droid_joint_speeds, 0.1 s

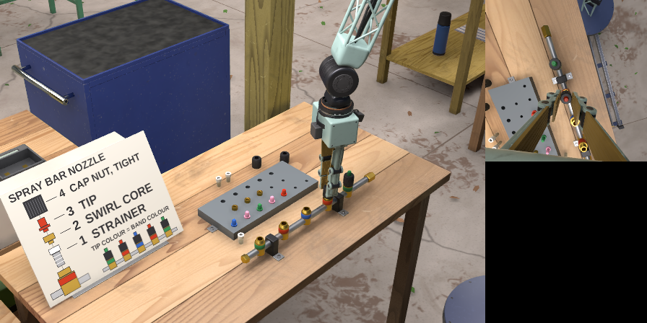R joints -10 45 116 1 19 169, 706 126 112, 0 0 -100, -35 94 0, 29. Torso joints 249. Base. Camera 890 1667 1248, 3 -82 -57, -100 -4 0

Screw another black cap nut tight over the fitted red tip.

[0.00, 0.00, 0.00, 0.00, 0.00, 0.00, 0.78, 0.000, 0.000, 0.000, 0.00]
